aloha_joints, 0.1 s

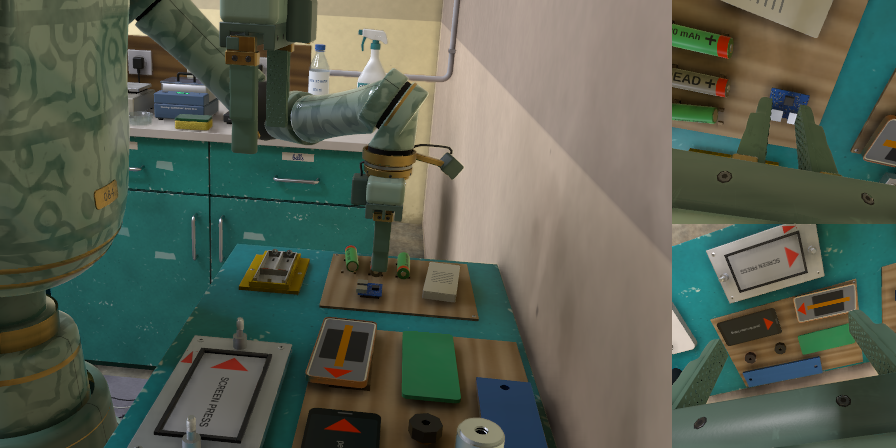R joints 105 43 -88 122 -118 114 -138, 384 -154 278, 0 0 -100, 0 100 0, 110. L joints 47 15 -47 87 90 -134 -82, 486 111 54, -1 0 -100, 4 -100 0, 22. Torso joints 350. Base. Camera 537 -773 406, -12 94 -33, 99 14 5
[0.829, 0.263, -0.823, 1.515, 1.566, -2.336, -1.430, 0.20, 1.835, 0.744, -1.535, 2.136, -2.058, 1.994, -2.401, 1.00, 0.350, 0.000, 0.000, 0.000]

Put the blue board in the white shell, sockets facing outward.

[0.819, 0.261, -0.822, 1.515, 1.541, -2.317, -1.443, 0.20, 1.835, 0.744, -1.535, 2.136, -2.058, 1.993, -2.401, 1.00, 0.350, 0.000, 0.000, 0.000]
